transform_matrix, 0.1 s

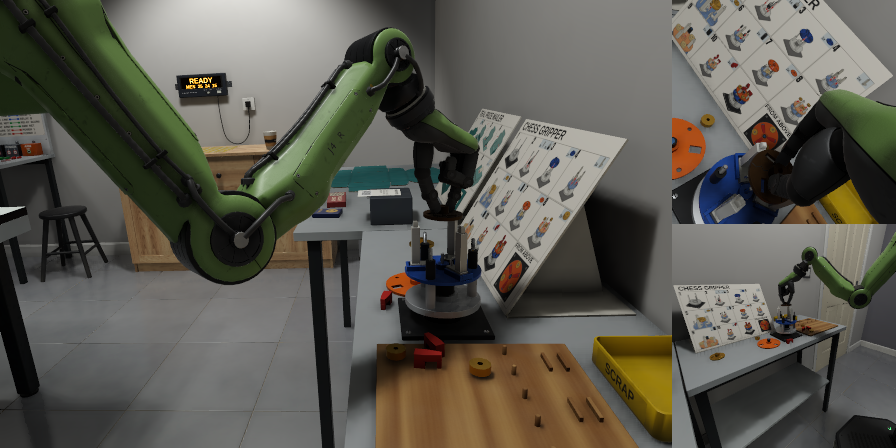R 565 -226 185, -1 -1 -100, 97 -24 0, 3, tips 15 34 124, 16 60 125, 7 45 63, -10 43 56. Base. Camera 55 -676 352, 56 78 -27, 81 -59 -5
matrix: 0.236 0.972 -0.005 0.565 0.972 -0.236 -0.013 -0.226 -0.014 -0.002 -1.000 0.185; gripper: 0.003; thumb: 0.015 0.034 0.124; index: 0.016 0.060 0.125; middle: 0.007 0.045 0.063; ring: -0.010 0.043 0.056
base: 0.000 0.000 0.000

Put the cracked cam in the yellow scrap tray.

matrix: 0.244 0.970 -0.006 0.565 0.970 -0.244 -0.011 -0.228 -0.012 -0.003 -1.000 0.192; gripper: 0.000; thumb: 0.016 0.044 0.121; index: 0.018 0.050 0.122; middle: 0.006 0.044 0.064; ring: -0.010 0.043 0.055
